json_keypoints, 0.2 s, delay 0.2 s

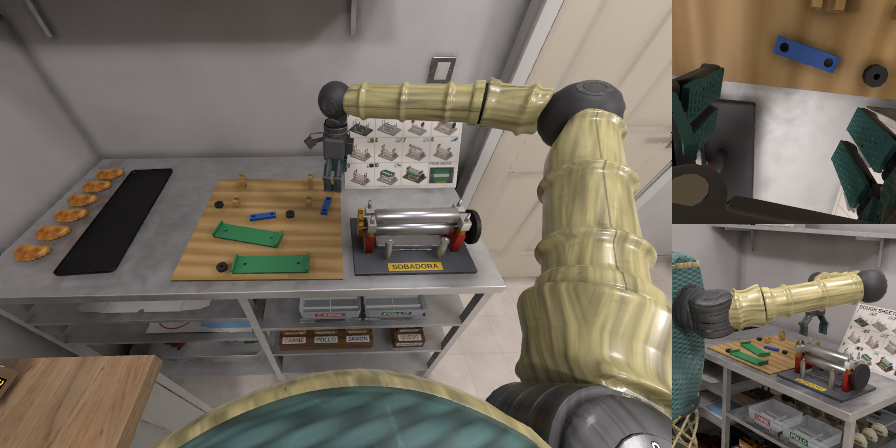R 772 -247 1005, -2 0 -100, 88 -48 -2, 96. Base. Head -19 45. Camera 127 -27 1498, 66 -23 -71, -32 -95 0
{"arm": {"points": [774.1, -247.8, 1124.8, 721.2, -219.3, 1005.8, 823.2, -275.3, 1003.9]}, "base": [0.0, 0.0, 0.000], "head": [-0.330, 0.791]}

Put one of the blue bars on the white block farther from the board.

{"arm": {"points": [803.9, -224.8, 1041.9, 753.7, -194.9, 922.1, 853.9, -254.1, 921.8]}, "base": [0.1, 0.0, 0.000]}
